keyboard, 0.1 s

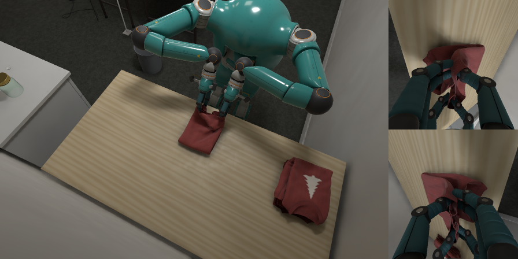R 38 875 546, -20 82 -53, 39 56 72, 0, tips 0 -8 144, 12 6 146, -12 7 146. L 133 872 505, -31 82 -49, -33 -57 -76, 0, tips 0 8 144, 12 -8 145, -12 -7 145. Base. Camera 950, 1 90 44, 100 -1 0

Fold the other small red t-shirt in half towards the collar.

R> f3 w1 L> f3 w1
